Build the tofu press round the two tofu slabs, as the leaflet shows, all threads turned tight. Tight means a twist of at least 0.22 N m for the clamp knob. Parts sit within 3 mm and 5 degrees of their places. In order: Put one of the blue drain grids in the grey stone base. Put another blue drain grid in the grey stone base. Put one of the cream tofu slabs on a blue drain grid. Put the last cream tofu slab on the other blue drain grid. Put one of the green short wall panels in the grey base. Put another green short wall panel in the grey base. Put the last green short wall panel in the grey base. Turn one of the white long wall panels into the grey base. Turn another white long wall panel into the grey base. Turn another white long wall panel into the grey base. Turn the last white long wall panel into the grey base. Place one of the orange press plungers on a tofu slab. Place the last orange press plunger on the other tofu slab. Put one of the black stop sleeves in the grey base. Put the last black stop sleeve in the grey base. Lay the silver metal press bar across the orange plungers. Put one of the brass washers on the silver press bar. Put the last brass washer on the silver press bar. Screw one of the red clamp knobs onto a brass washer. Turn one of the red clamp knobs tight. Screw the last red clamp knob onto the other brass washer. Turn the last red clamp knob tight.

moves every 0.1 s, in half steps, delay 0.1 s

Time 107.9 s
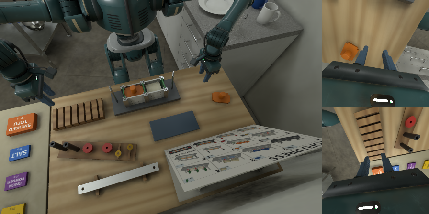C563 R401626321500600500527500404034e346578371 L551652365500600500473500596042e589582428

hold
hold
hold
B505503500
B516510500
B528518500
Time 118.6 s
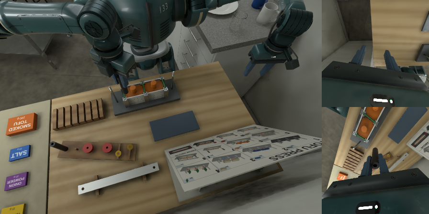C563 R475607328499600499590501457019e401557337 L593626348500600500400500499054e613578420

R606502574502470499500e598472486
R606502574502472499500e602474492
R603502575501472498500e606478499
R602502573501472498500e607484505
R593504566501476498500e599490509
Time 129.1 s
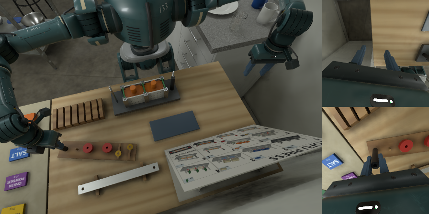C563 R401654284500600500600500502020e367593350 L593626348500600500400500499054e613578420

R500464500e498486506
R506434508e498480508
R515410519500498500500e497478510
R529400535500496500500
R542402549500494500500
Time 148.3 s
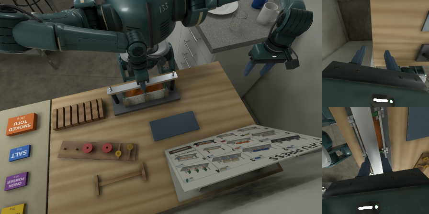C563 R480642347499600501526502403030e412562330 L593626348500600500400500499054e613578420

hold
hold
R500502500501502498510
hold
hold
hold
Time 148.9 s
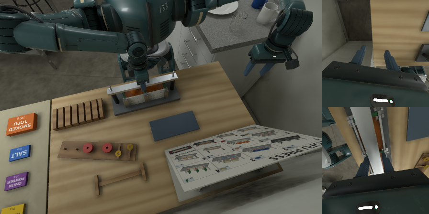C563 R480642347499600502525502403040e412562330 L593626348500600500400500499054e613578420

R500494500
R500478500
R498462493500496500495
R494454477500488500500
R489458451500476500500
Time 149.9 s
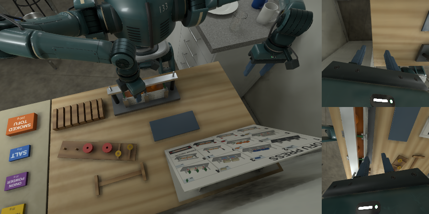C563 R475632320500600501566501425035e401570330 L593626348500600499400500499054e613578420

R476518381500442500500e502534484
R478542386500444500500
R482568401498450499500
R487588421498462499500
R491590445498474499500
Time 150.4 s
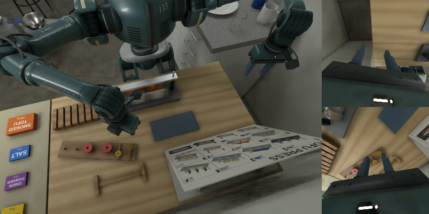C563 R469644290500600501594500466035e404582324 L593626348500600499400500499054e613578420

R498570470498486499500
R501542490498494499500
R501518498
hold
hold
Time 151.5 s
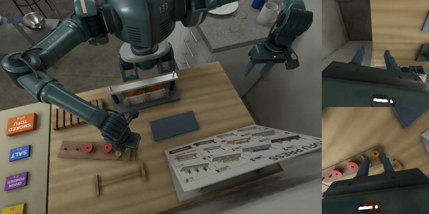C563 R468660286500600500597500476035e405588323 L593626348500600500400500499054e613578420

R500534500e503512497
R500522500500500500465
R500510500
hold
hold
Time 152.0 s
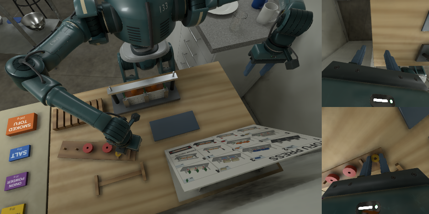C563 R468666286500600500597500476022e406590322 L593626348500600500400500499054e613577420

R502498501
R502484501
R505462505
R514434525500498500500
R525410543
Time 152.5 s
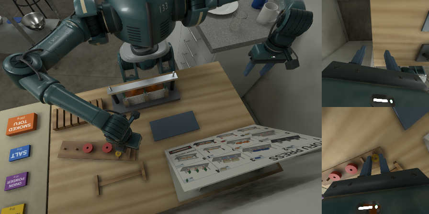C563 R470657288500600500597500476022e405586323 L593626348500600500400500499054e613577420

R537402560500496500500
R544408571500494500500e514450510
R548414578502494501500e522448510
R554422582502494501500e531452509
R558440589500494500500e538458507
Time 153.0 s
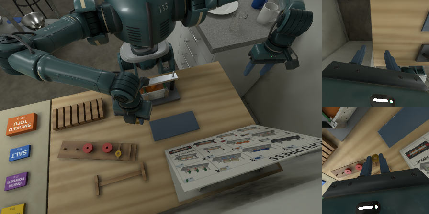C563 R482632307500600499598500481022e410573326 L593626348500600500400500499054e613578420

R561460599500494500500e546464505
R565480602502494501500e555470503
R567496602502492499500e563476504
R567502602501492498500
R566500604501492498500
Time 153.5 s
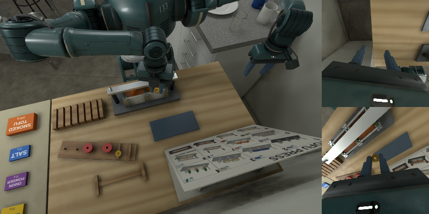C563 R500627335500600499599500487022e426564327 L593626348500600500400500499054e613578420

R563500599501494498500
R558504589502494501500
R542512566
R526520541501496498500
R512514518
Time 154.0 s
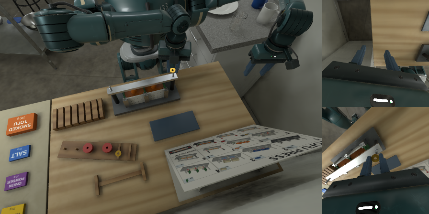C563 R514629356500600500600500492022e445562330 L593626348500600500400500499054e613578420

R503504505
Re499494502
hold
hold
hold
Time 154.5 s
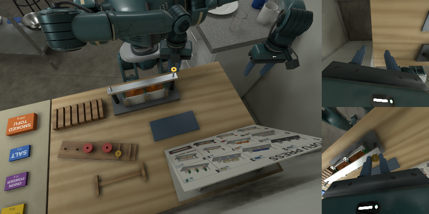C563 R514630357500600500600500493022e445561330 L593626348500600500400500499054e613577420

hold
R501502498
R501502498502500501500
R501504498
R499506496
R499506498502500501500
R500508500
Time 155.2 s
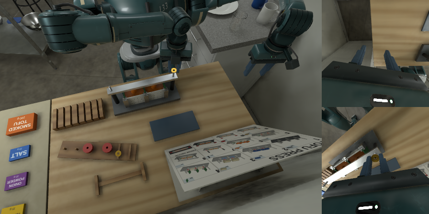C563 R514631356500600501600500493022e445562330 L593626348500600500400500499054e613577420

R500508500
R500508500
R500506500
R500504500
R500502500
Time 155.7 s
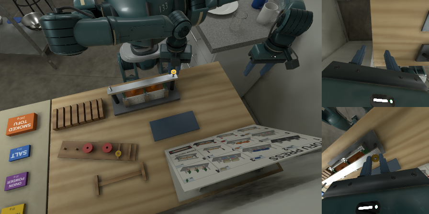C563 R514633356500600501600500493022e445563329 L593626348500600500400500499054e613577420

hold
hold
R500504500
R500510500
R500518500
R500522500
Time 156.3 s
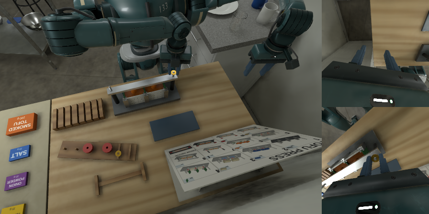C563 R514635356500600502600500493022e446564329 L593626348500600500400500499054e613577420

R500518500
R500512500500500500510
hold
hold
hold
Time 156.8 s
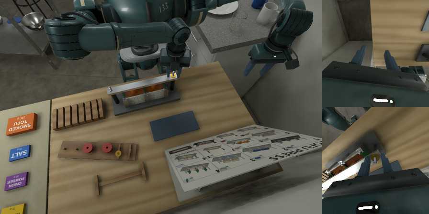C563 R514638356500600501600500493032e446565328 L593626348500600500400500499054e613577420

R500498500
R500486500
R499468498500500500504
R493450490
R482444476500498500500e467478507
R464462452500494500500
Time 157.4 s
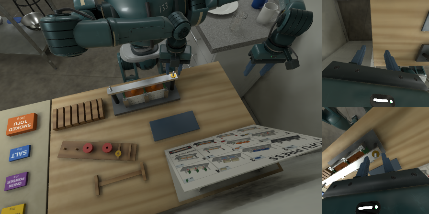C563 R513630355500600501600500493036e442562329 L593626348500600500400500499054e613578420

R446484426498490499500
R434496411499490502500
R429500405499490502500
R430500403500488500500e421522494
R430500403500488500500
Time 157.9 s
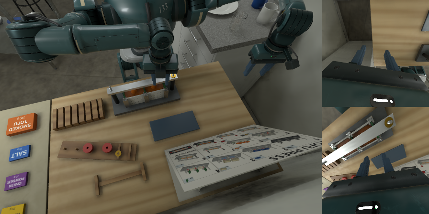C563 R496626333500600501600500502036e419567326 L593626348500600499400500499054e613578420

R430500403498488501500
R430500403498488501500
R430500403499490502500
R431504406499490502500
R431522408500488500500e465522505
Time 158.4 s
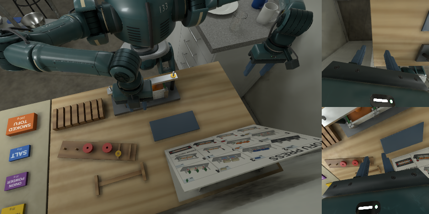C563 R477626306500600501599500513036e404575327 L593626348500600499400500499054e613578420

R434542411498488499500
R441562417498490501500
R448580427499492502500
R459592440498494499500
R469592454498494499500
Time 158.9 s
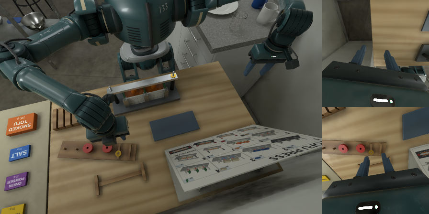C563 R460643283500600501597500523036e398586326 L593626348500600499400500499054e613578420

R482572474
R496546491
R501520498
R502506501
hold
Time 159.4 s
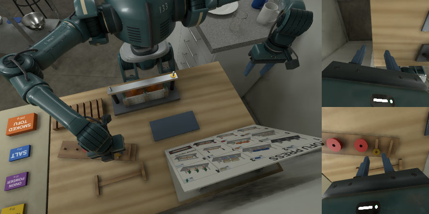C563 R456656278500600500597500525036e399591325 L593626348500600499400500499054e613578420

hold
hold
R503508503
R505518505
R503530503e502504499
R502538501
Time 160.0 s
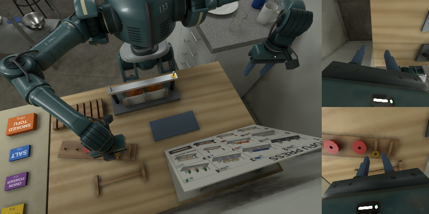C563 R457660279500600500597500525036e399592324 L593626348500600500400500499054e613578420

R500532500
R500522500500500500465
R500510500
R500504500
hold
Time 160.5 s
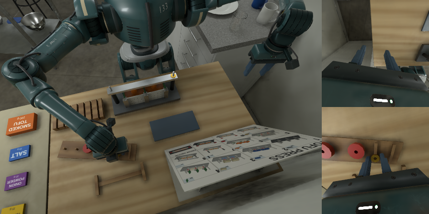C563 R457666279500600500597500525023e399594324 L593626348500600500400500499054e613578420

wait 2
R500498500
R499482502
R500460508
R496430530
R491408554
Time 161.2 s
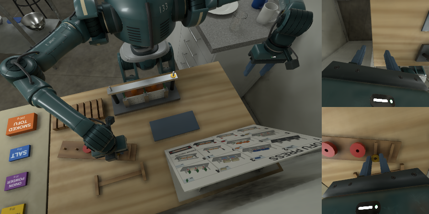C563 R457660281500600500597500525023e397590326 L593626348500600500400500499054e613578420

R487400573500498500500
R486406587e455458535
R485412596e456462537
R485422604e458470538
R482444613e458482538
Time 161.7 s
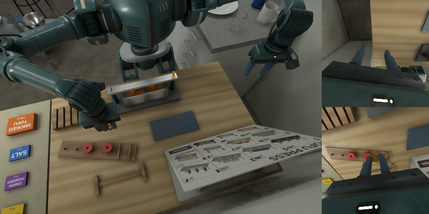C563 R454634303500600499597500526023e384580336 L593626348500600500400500499054e613578420

R481466619502498501500e458492538
R481490617e461500535
R483506612e468502531
R489512584500500500500
R493512552
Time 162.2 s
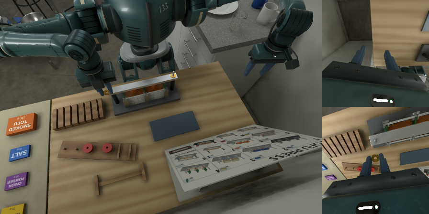C563 R449628334500600499596500527023e374579344 L593626348500600500400500499054e613578420

R497508526502500501500
R500504508
hold
hold
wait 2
R504502499502500501500
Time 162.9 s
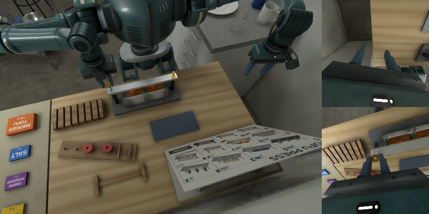C563 R449630339500600500596500527023e374580345 L593626348500600500400500499054e613578420

R507504498
R506506500
R502508501
R500508500
R500508500
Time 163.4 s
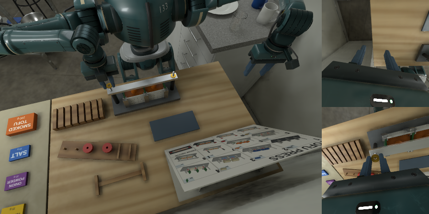C563 R450632339500600501596500527023e375580344 L593626348500600500400500499054e613578420

R500508500
R500500500
hold
hold
hold
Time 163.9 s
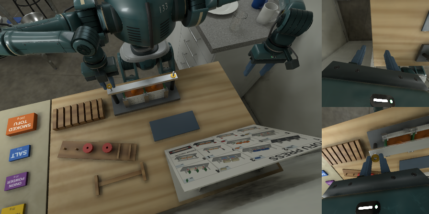C563 R450632339500600501596500527023e375580344 L593626348500600500400500499054e613578420

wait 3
R502500501
R504500501
R504502501
R501502502
R499502504
R498502501
hold
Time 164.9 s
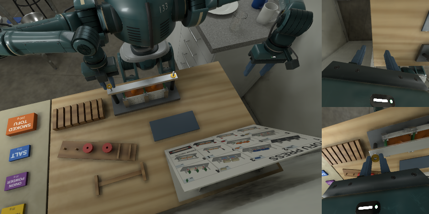C563 R449632339500600500596500527023e375581344 L593626348500600500400500499054e613578420

R499502498
R501502496
R503500497
R504500501
R503502503
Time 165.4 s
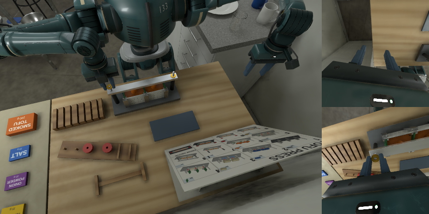C563 R450633339500600501596500527023e375581343 L593626348500600500400500499054e613578420

hold
R502502501
R500502500
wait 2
R500504500
R499510502
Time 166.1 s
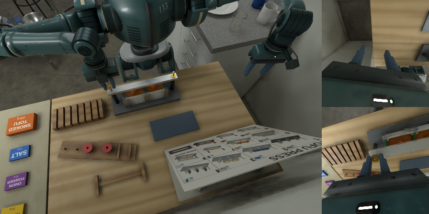C563 R450633339500600501596500527023e375581343 L593626348500600500400500499054e613578420

R499518502
R500522500
R500518500
R500512500502500501510
R500506500500500500509
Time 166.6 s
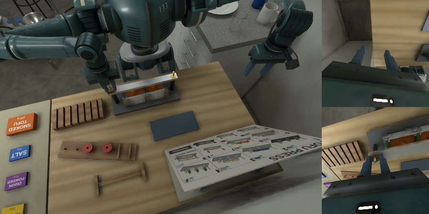C563 R450638339500600501596500527023e375583343 L593626348500600500400500499054e613578420

hold
hold
R500498500
R499486498
R500474492500500500523
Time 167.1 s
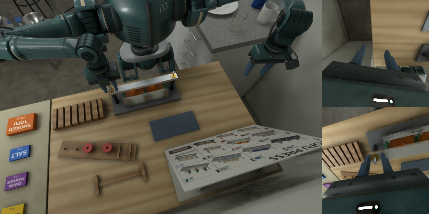C563 R449637339500600501596500527032e375583343 L593626348500600500400500499054e613578420

R498476470
R495486445500498500500
R494494413e509500492
R493498392500496500500e515500485
R492500381500496500500e523504477
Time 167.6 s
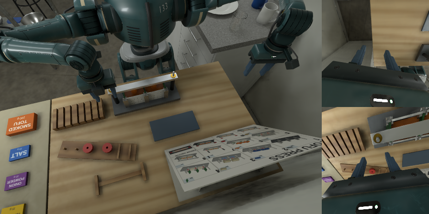C563 R448633320500600501596499529055e376582341 L593626348500600499400500499054e613578420

R493506379500496500500e529504473
R492524381e531506471
R492548390498496499500e533512470
R494574411
R496590432
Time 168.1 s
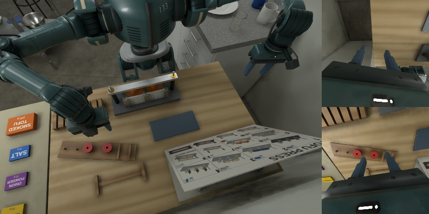C563 R446643290501600502595499532055e385586333 L593626348500600499400500499054e613578420

R498576462
R499548487
R501524498498498499500
hold
hold
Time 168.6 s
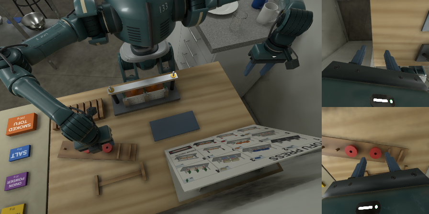C563 R446655285501600501595499532055e387590331 L593626348500600500400500499054e613578420

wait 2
R502504499
R502512499499500502500
R500524500
R500532500
R500534500
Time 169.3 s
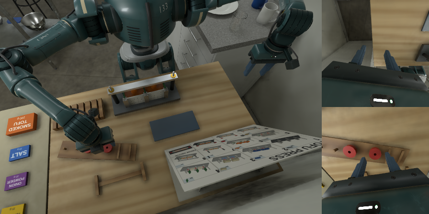C563 R446659285500600500595500532055e388592330 L593626348500600500400500499054e613578420

R500534500
R500526500
R500516500500502500460
R500506500500502500460
R500502500500500500460
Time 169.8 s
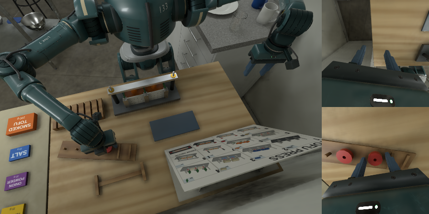C563 R446666285500600500595500532049e388595330 L593626348500600500400500499054e613578420

R500500500500500500460
R500500500500500500490
R500500500500500500490
R500496500500500500490
R502482501
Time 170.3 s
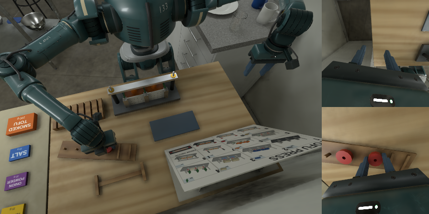C563 R446665285500600500595500532038e388595330 L593626348500600500400500499054e613578420

R505462505
R519432522e498466506
R537408538
R552402552500500500500
R559406563
